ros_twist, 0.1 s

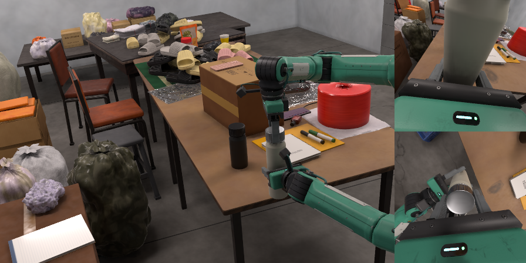R 482 -427 278, -1 1 -100, -29 -96 -1, 57. L 477 -445 145, -3 -98 -22, -100 3 1, 60. Camera 986 672 870, -21 -88 -42, -95 28 -11

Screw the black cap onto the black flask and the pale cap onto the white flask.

right_twist: {linear: {x: 0.000, y: 0.000, z: 0.000}, angular: {x: 0.00, y: 0.00, z: 0.00}}
right_gripper: {position: 0.047}
left_twist: {linear: {x: 0.008, y: 0.002, z: 0.001}, angular: {x: -0.03, y: -0.04, z: -0.03}}
left_gripper: {position: 0.100}
